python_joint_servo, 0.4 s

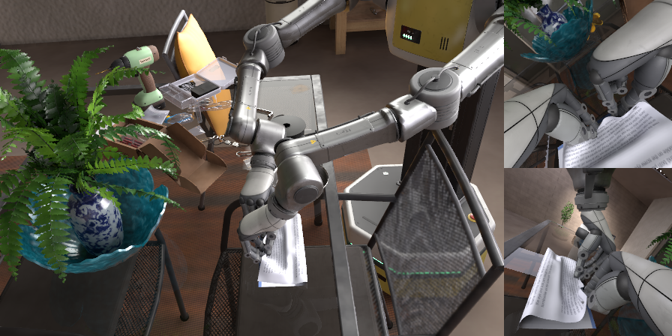R joints 67 29 -70 59 -127 23 -143, 796 29 735, 25 29 -92, 87 36 35, 0, tips 18 48 133, 18 58 136, 7 49 68, -11 47 60. L joints 78 17 -72 33 92 -50 -17, 842 76 736, -7 7 -99, -72 69 10, 0, tips 17 -43 135, 26 -53 135, 6 -52 135, -12 -52 131. Torso joints 592. Camera 1313 649 1554, -50 -61 -61, -73 67 -8
right.servo_j([1.166, 0.504, -1.215, 1.031, -2.211, 0.398, -2.487])
right.gripper.move(0.000)
right.move_thumb(0.018, 0.048, 0.133)
right.move_index(0.018, 0.058, 0.136)
right.move_middle(0.007, 0.049, 0.068)
right.move_ring(-0.011, 0.047, 0.060)
left.servo_j([1.354, 0.290, -1.263, 0.577, 1.605, -0.876, -0.300])
left.gripper.move(0.000)
left.move_thumb(0.017, -0.043, 0.135)
left.move_index(0.026, -0.053, 0.135)
left.move_middle(0.006, -0.052, 0.135)
left.move_ring(-0.012, -0.052, 0.131)
torso.move(0.592)

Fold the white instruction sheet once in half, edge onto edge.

right.servo_j([1.184, 0.509, -1.239, 0.992, -2.122, 0.382, -2.548])
right.move_thumb(0.019, 0.059, 0.130)
right.move_index(0.021, 0.038, 0.128)
left.servo_j([1.355, 0.279, -1.259, 0.555, 1.609, -0.877, -0.314])
left.move_thumb(0.019, -0.060, 0.130)
left.move_index(0.022, -0.043, 0.132)
left.move_middle(0.006, -0.047, 0.134)
